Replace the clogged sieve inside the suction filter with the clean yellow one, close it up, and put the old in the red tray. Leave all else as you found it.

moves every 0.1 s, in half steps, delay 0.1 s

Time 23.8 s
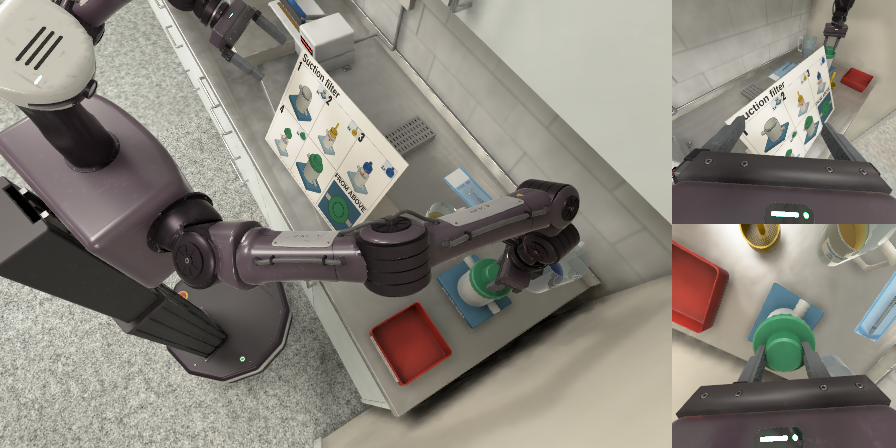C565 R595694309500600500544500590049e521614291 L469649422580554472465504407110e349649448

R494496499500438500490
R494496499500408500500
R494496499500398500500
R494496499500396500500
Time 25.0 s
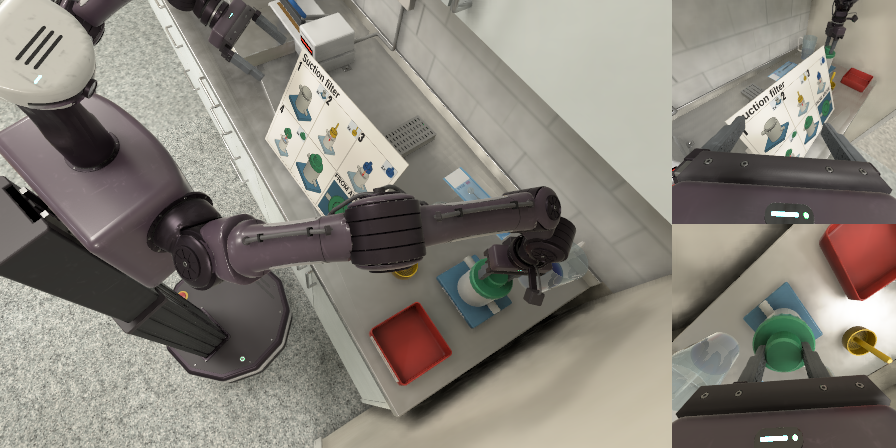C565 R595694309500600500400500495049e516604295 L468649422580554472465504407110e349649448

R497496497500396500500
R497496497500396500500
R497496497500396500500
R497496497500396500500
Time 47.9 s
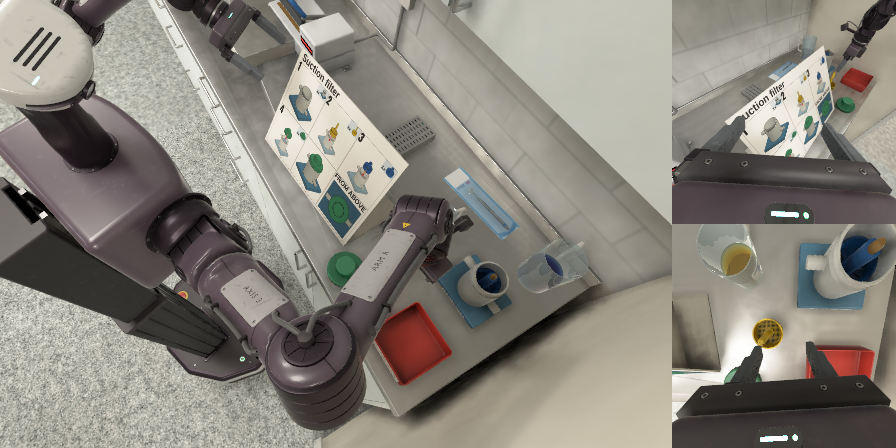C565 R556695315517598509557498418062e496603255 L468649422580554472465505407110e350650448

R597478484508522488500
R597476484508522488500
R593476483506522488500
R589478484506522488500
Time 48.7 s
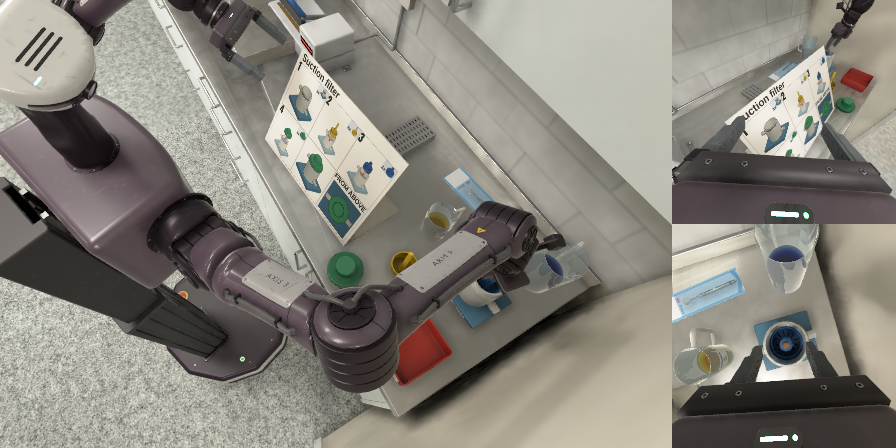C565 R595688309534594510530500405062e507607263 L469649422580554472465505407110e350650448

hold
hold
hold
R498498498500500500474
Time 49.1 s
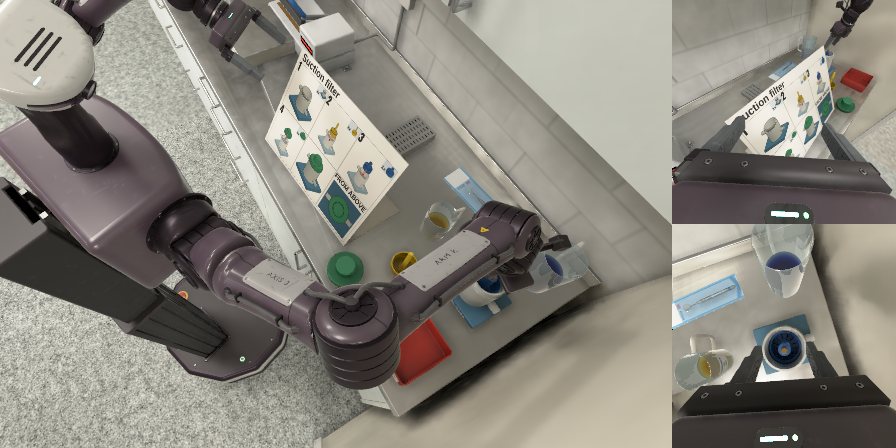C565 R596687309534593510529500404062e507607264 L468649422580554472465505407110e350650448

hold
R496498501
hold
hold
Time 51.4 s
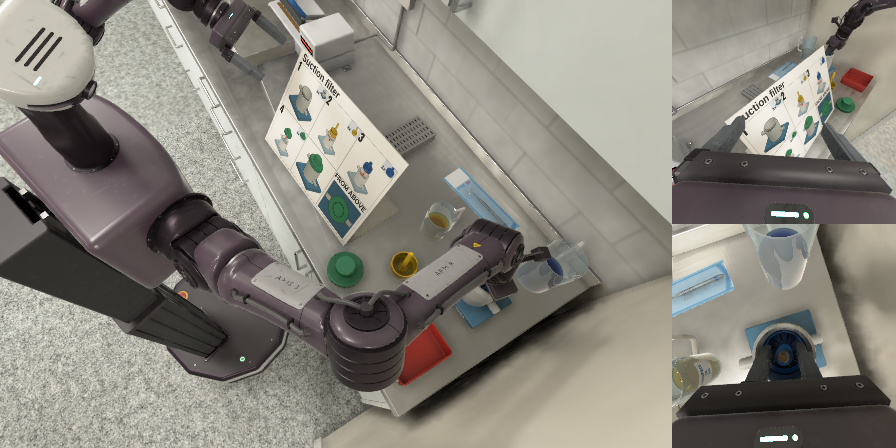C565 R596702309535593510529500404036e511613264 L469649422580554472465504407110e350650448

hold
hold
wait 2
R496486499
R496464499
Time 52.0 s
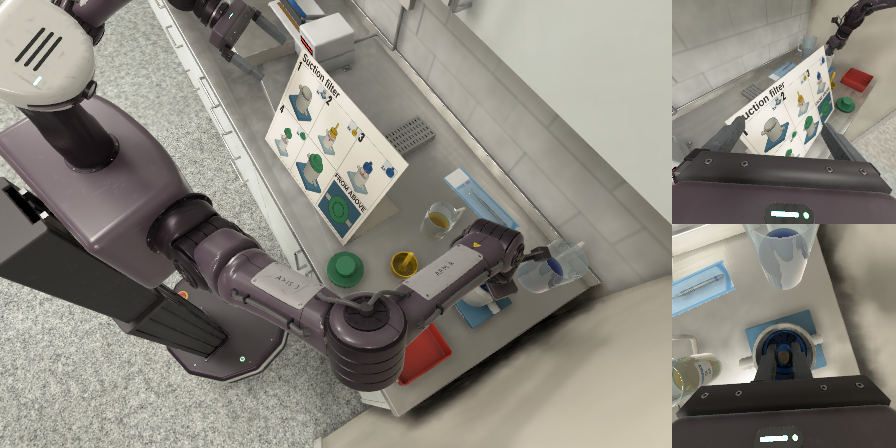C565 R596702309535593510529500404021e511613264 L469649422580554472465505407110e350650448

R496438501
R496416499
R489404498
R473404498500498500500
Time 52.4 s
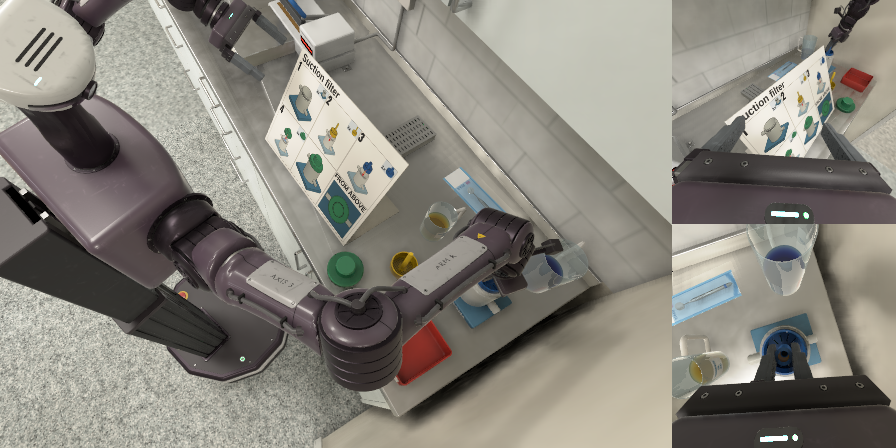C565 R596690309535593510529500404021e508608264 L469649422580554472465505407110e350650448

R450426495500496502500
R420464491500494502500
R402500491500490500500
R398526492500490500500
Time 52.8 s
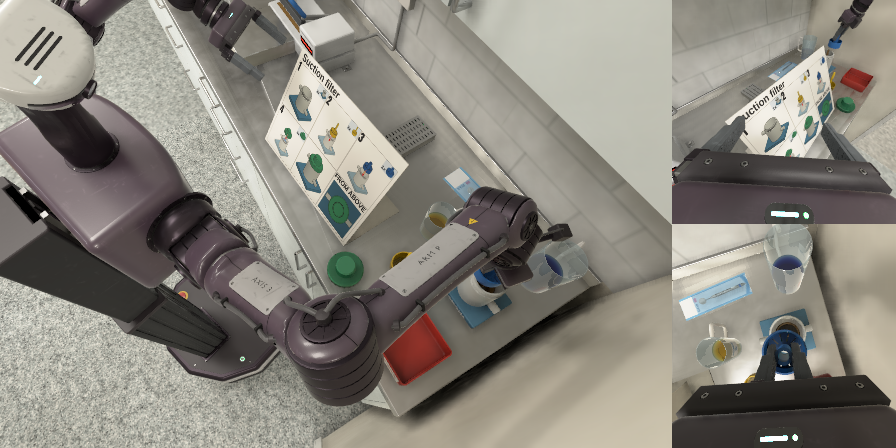C565 R586675308534593512532500405021e499602258 L468649422580554472464504407110e350650448

R402544491500490500500e451506454
R406554494500490500500
R409558496500490502500
R409560496500490502500
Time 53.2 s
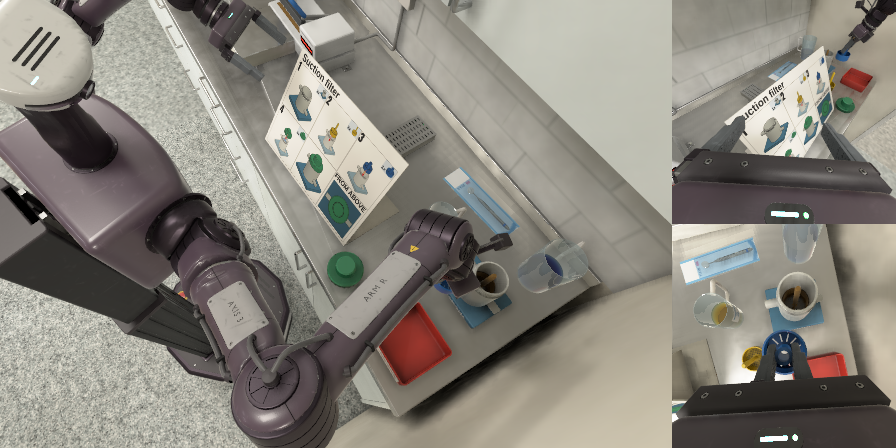C565 R565683307534593514539500408021e487604246 L468648422580554472464505407110e350649448

R411560495500490500500
R411560495500490500500
R417560494500490500500
R427566496500490500500
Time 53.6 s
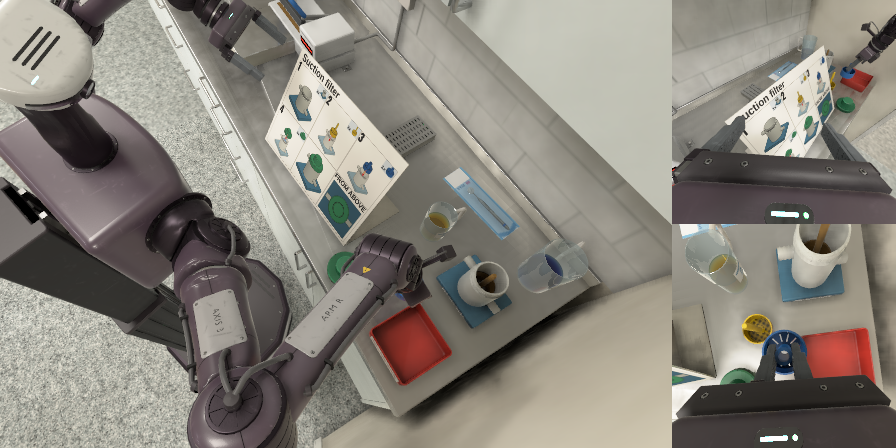C565 R546697306533593517546500411021e478604241 L468649422580554472464504407110e350649448

R446566496
R473560498
R491548498
R498536498
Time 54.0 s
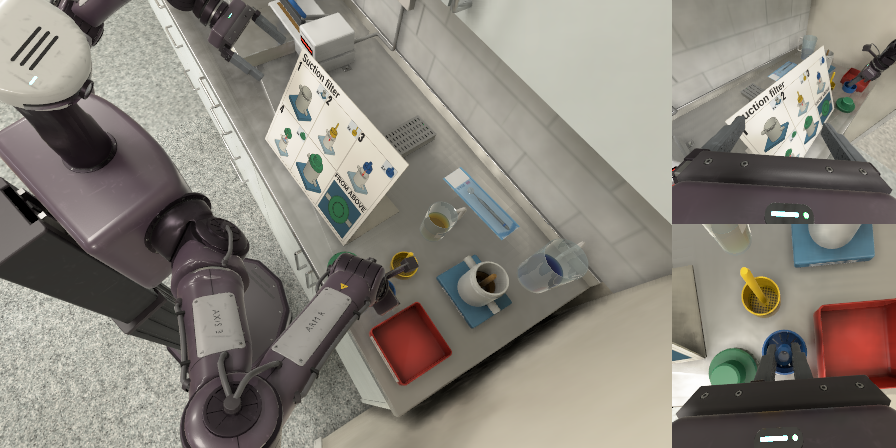C565 R535711305532593518550500413020e477605240 L468649422580554472465504407110e350649448

R498522498
R498508498
hold
hold
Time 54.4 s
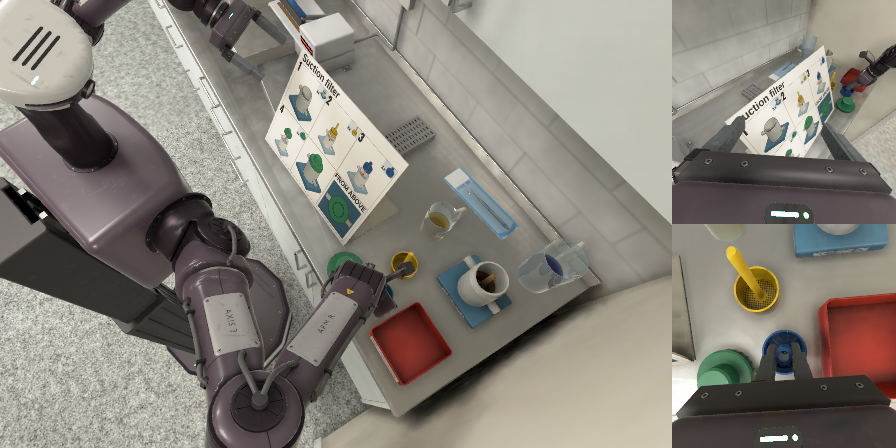C565 R535717305532593518550500413020e480607240 L468649422580554472465505407110e350649448

hold
R498500498500498500515
hold
R498500498500500500500
hold
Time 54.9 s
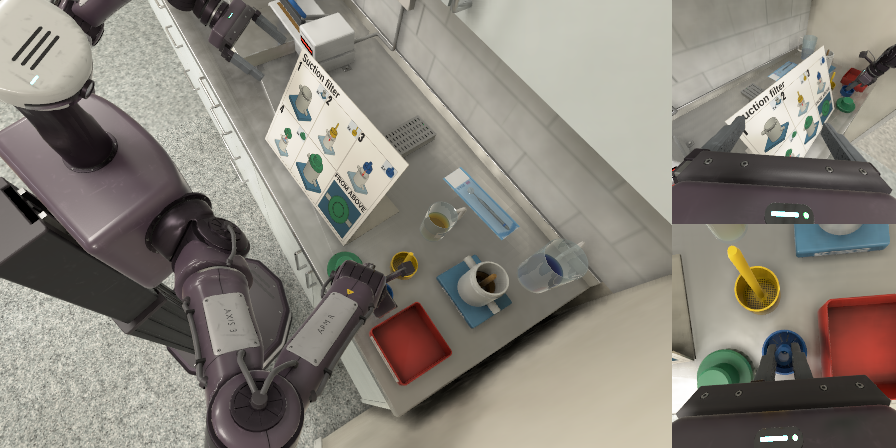C565 R534717305532593518551500414020e480607241 L468649422580554472465504407110e350649448

hold
hold
hold
hold
R498488500
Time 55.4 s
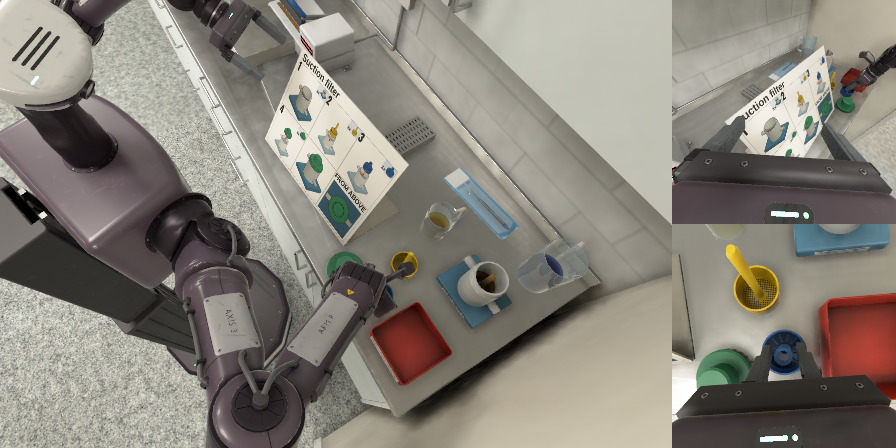C565 R534717305531593518550500414035e481607241 L468649422580554472465504407110e350649448

R498468500
R502444500
R508422500500502500500
R527422502500504500500
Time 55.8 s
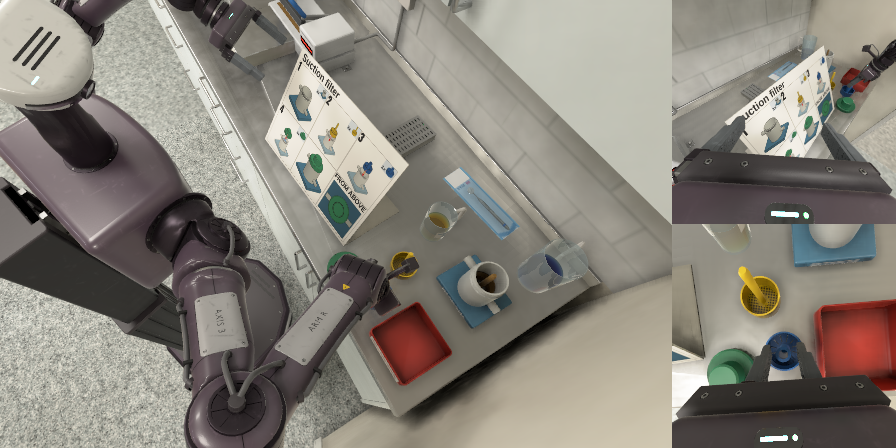C565 R535708305532593518550500413035e477605240 L469649422580554472465505407110e350649448

R560442503500506500500
R589464505500510500500
R600476506500510500500
R600478506500510500500
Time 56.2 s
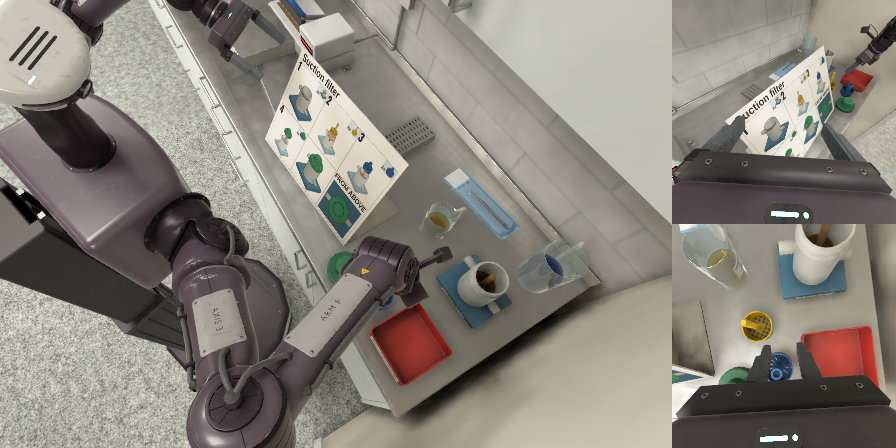C565 R550697306533593516545500411035e479604242 L468649422580554472465505407110e350649448

R597476505500512500500
R595474505500512498500
R595474505500510498500
R595476505500510498500
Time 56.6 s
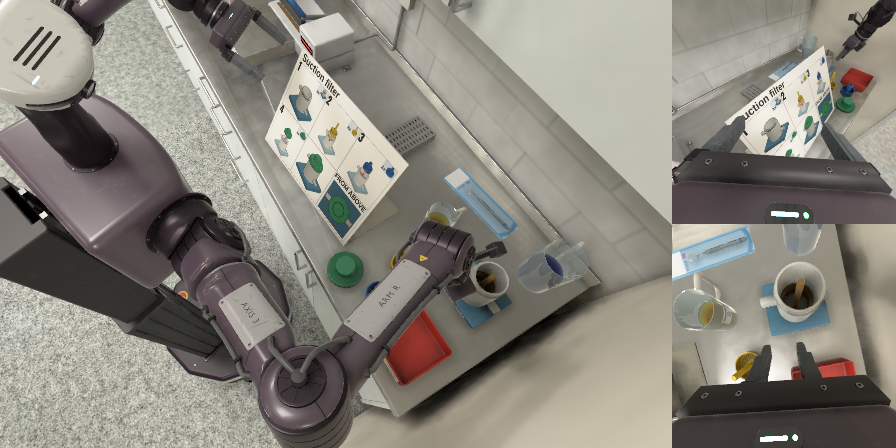C565 R572692307533593514538500407035e494609247 L469649422580554472465505407110e350649448

R592478506500512498500
R579480505500510500500e553526545
R560484501500508500500
R539486501
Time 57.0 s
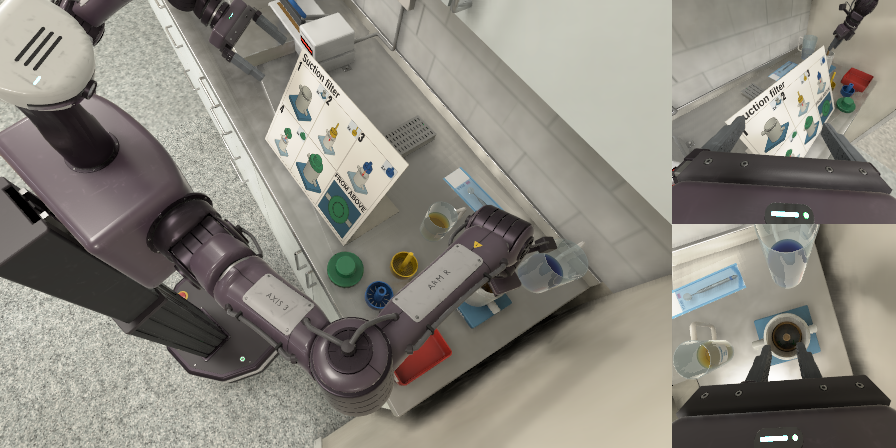C565 R592688309534594511530500405035e507616256 L469649422580554472465505407110e350649448

R517488504
R500494502
hold
R498498498
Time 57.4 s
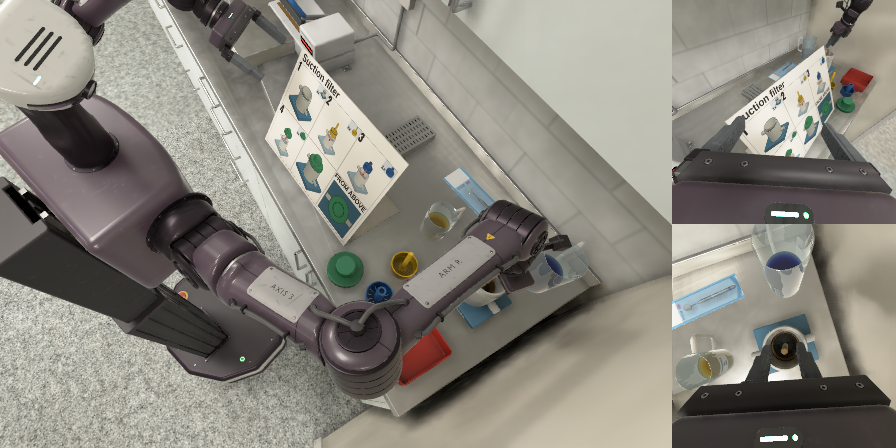C565 R596687309534593511529500404035e509614261 L468649422580554472465505407110e349650448

R498504498
R498518500500502498500
R496532501
R496542499
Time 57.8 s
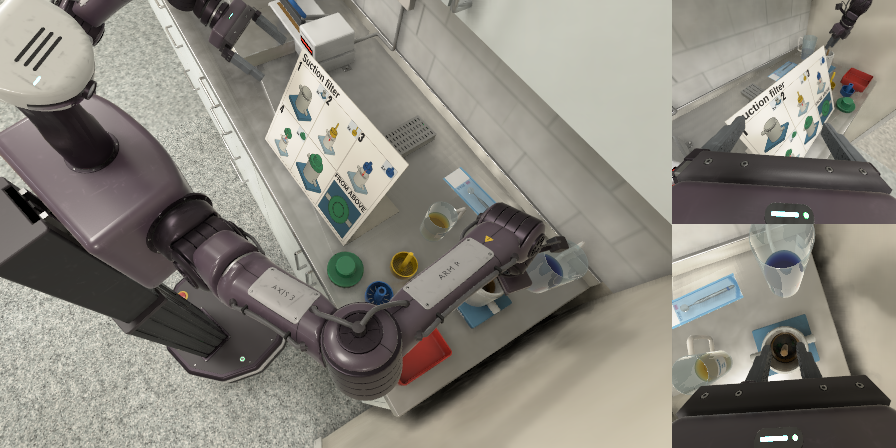C565 R596690309535593510529500404035e510615261 L469649422580554472465505407110e350650448

R498544498
R496538499
R496526499
R496510499
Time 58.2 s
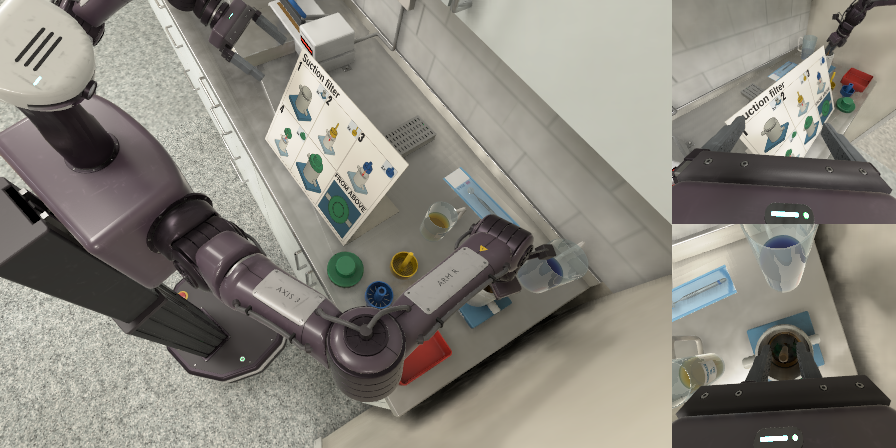C565 R596699309535593510528500404035e511619260 L469649422580554472465505407110e350650448

hold
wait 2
R496498499500500500465
hold
hold
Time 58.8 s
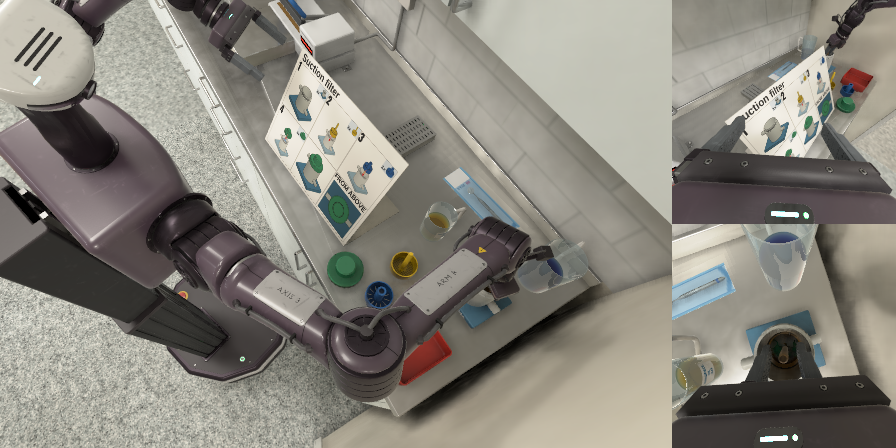C565 R596700309535593510528500404035e511620260 L469649422580554472465505407110e350650448

hold
hold
hold
R496496499
R496478499
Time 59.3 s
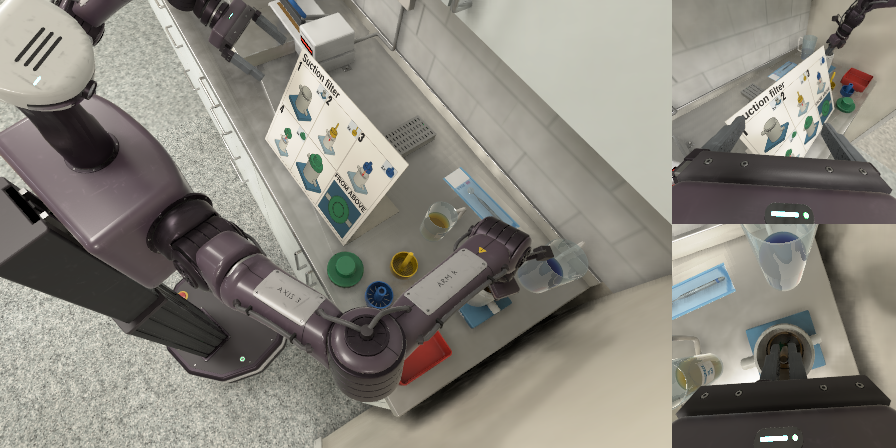C565 R596700309535593510528500404011e511620260 L469649422580554472465505407110e350650448

R496456499
R496430499
R496412499
R491400496
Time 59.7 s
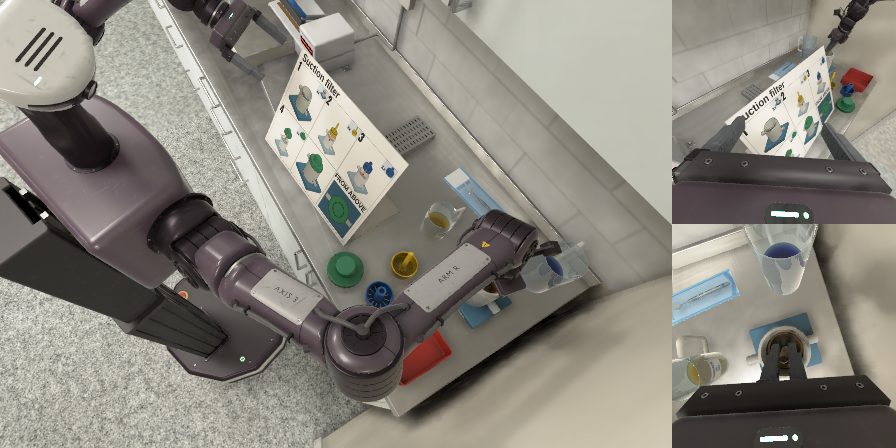C565 R596692309535593510529500404011e510616261 L469649422580554472465505407110e349650448

R486400493
R466426477
R442460460500502500500e460490458
R429490448500504500500e447496444
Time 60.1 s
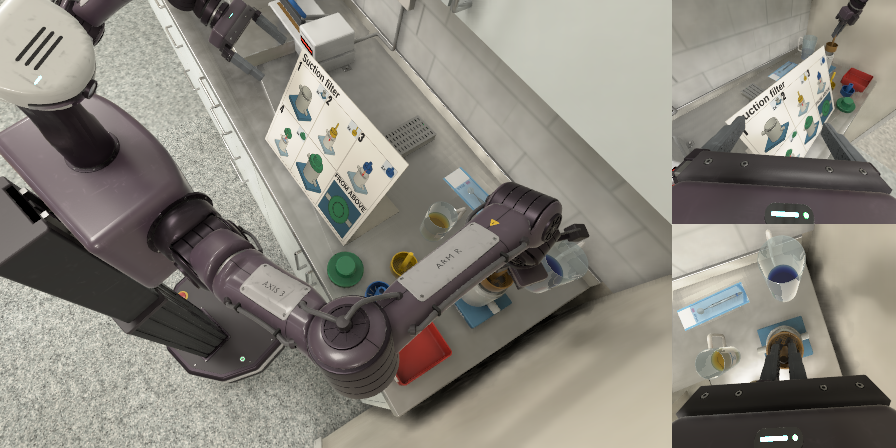C565 R593672307535593510528500404011e505609260 L469649422580554472465504407110e349650448

R426508445500504500500e445502445
R427524447500504502500e443508447
R425536449e436504451
R423546450498504500500
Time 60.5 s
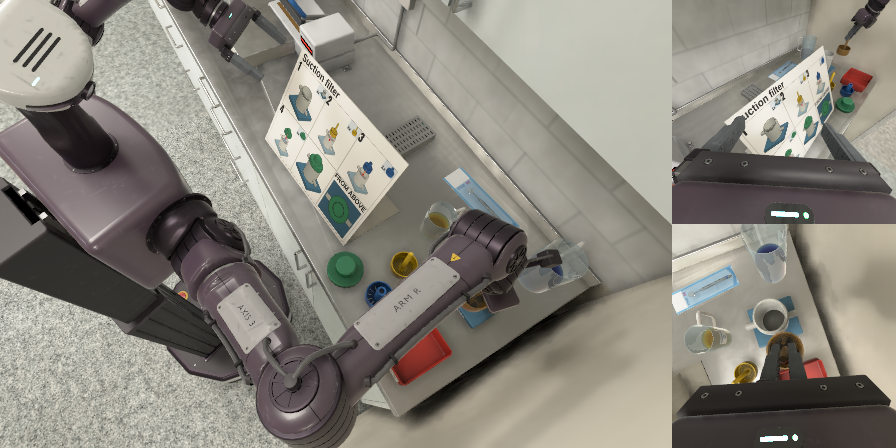C565 R578674295536593510526500403011e492609246 L468648422580554472464505407110e350650448

R421548448500504500500
R423548448500504500500
R425544449500504502500
R433540456500504502500
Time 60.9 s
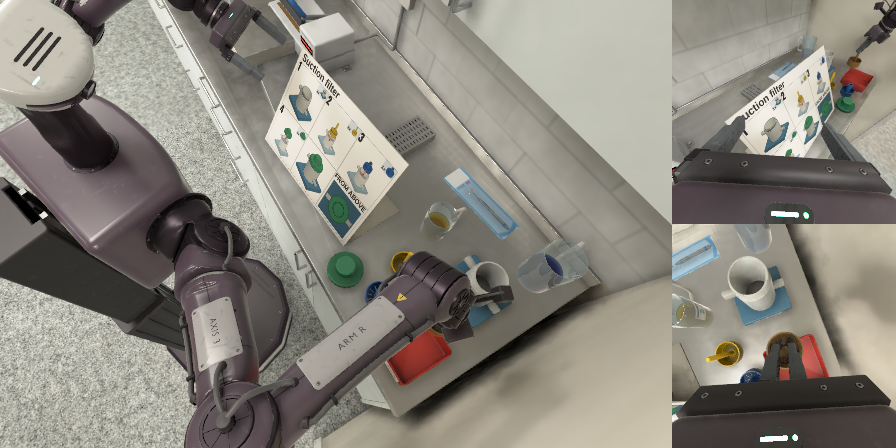C565 R562684284536593508523500403011e475609237 L468649422580554472464504407110e350650448

R447532465
R464522475500502500500
R481510488
hold
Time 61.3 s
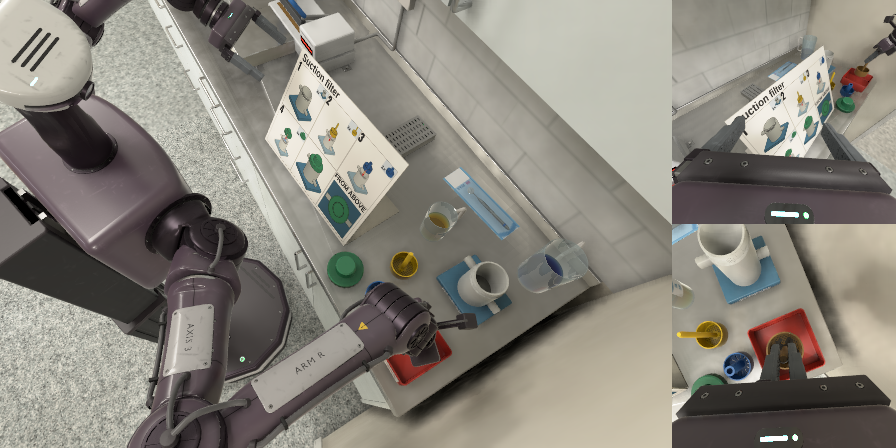C565 R550692276536593508521500402011e463609234 L468649422580554472464504407110e350650448

hold
hold
hold
R498496498
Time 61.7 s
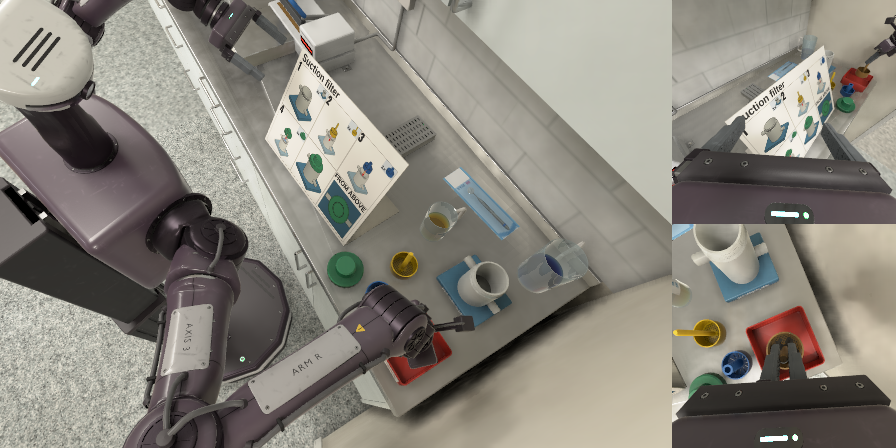C565 R550692276535593508520500402011e462609234 L469649422580554472465504407110e350650448

hold
hold
R498520500
R498544500
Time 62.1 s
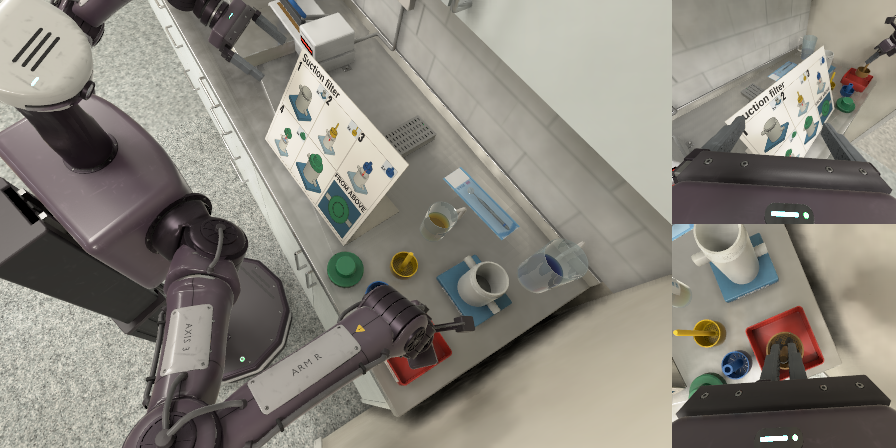C565 R550692276535593508520500402011e462609234 L468649422580554472465505407110e350650448

R498552500
R498550498
R496538499
R496526501
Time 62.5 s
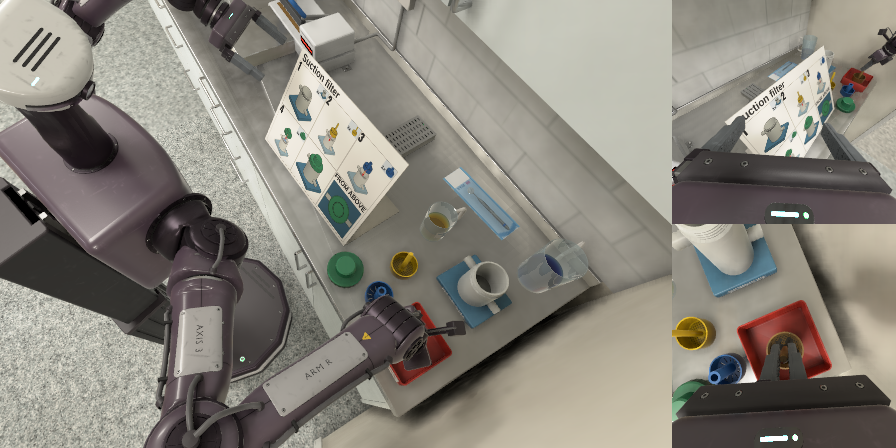C565 R550704276535593508520500402011e466611234 L469649422580554472465504407110e350650448

R496512501
hold
hold
R498498498500500500525
hold
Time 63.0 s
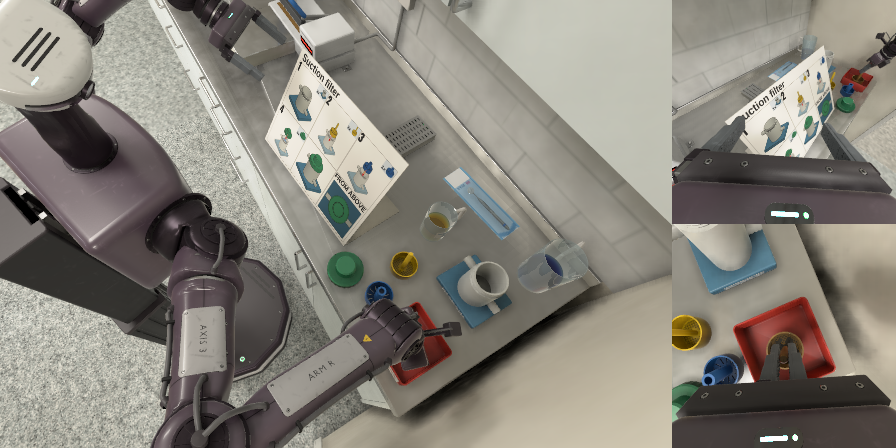C565 R550707276535593508520500402011e467612234 L468649422580554472465505407110e350650448

hold
hold
hold
hold
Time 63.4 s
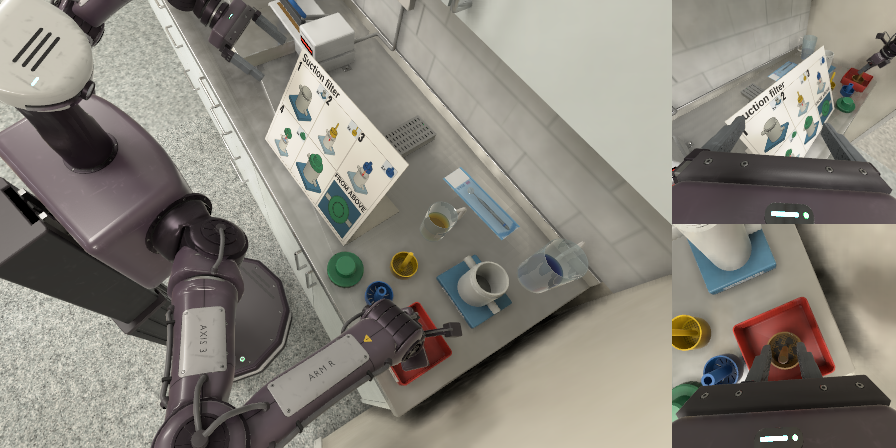C565 R550707276535593508520500402036e467612234 L468649422580554472465505407110e350650448

R498496500
R498478500
R498456500e487498499
R495432503
R496420511500496500500
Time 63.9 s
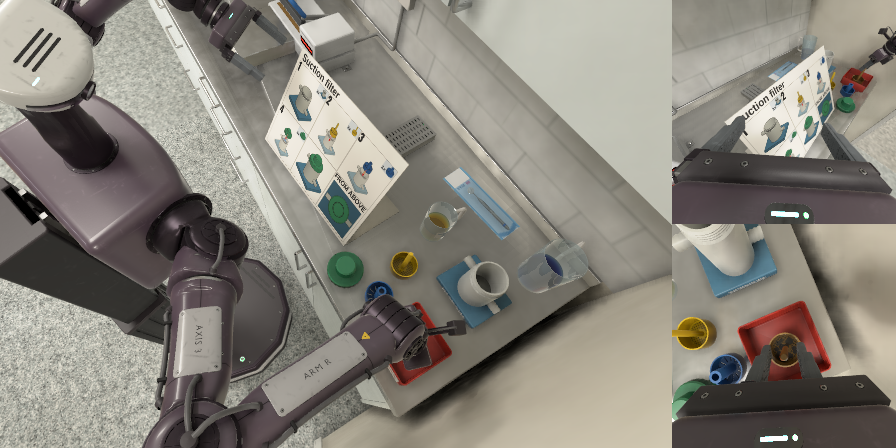C565 R550700276535593508520500402036e466611234 L469649422580554472465504407110e350650448

R497442542500486500500
R499472578500478500500
R501496596500474500500
R500508600500472500500
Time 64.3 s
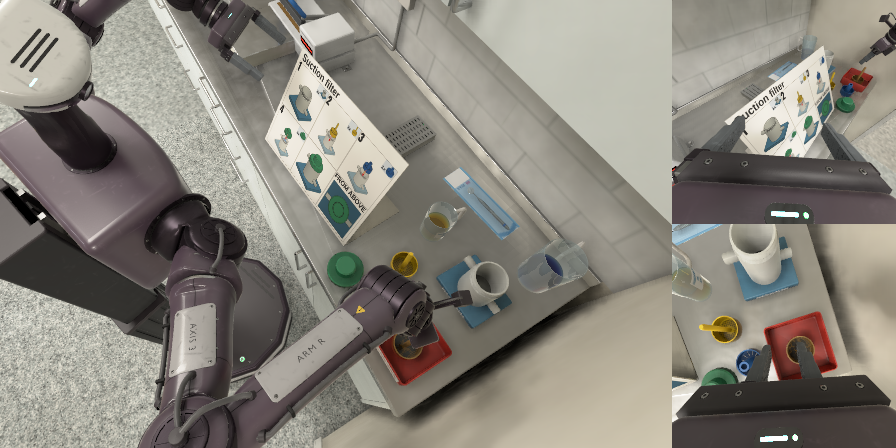C565 R550690288535593512532500405036e467609235 L468649422580554472465505407110e350650448

R498512599500470500500
R498510599500470500500
R497510595500472500500
R497510589502474500500e572540521
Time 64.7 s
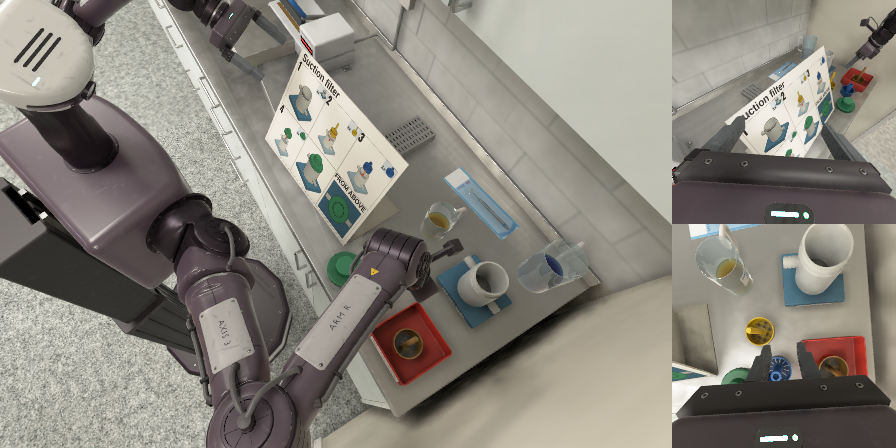C565 R550693310531593518552500415036e482612238 L468649422580554472465505407110e350650448

R498508572502478498500
R499504551500486498500
R497500525500492500500
R495498507
